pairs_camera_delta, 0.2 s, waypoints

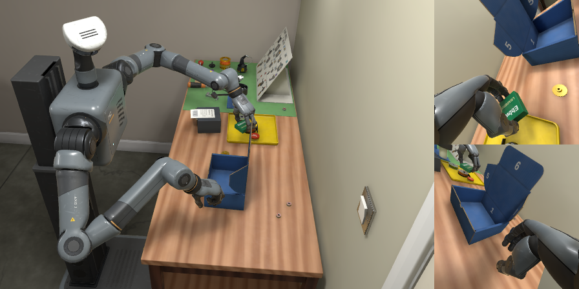R -34 198 1345, -3 74 67, 91 -25 32, 31, tips 17 23 124, 26 71 125, 6 70 125, -13 40 66. L 120 -90 1749, 9 73 68, -66 -46 59, 51, tips 17 -13 124, 27 -80 125, 6 -81 124, -13 -42 57. Base. Camera 1893, 3 -80 -61

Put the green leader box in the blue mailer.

R: position x=+0 y=+0 z=+0 grip=+1 thumb thumb_x=+0 thumb_y=-1 thumb_z=+0 index index_x=+0 index_y=+0 index_z=+0 middle middle_x=+0 middle_y=+0 middle_z=+0 ring ring_x=+0 ring_y=+0 ring_z=-1 | L: position x=-28 y=+18 z=-39 rotation rx=+0.1 ry=+7.1 rz=+6.3 grip=-15 thumb thumb_x=+0 thumb_y=-7 thumb_z=+0 index index_x=+0 index_y=+4 index_z=+0 middle middle_x=+0 middle_y=+5 middle_z=-1 ring ring_x=+0 ring_y=+1 ring_z=+1 | base forward=+0 left=+0 turn_left=+0.0
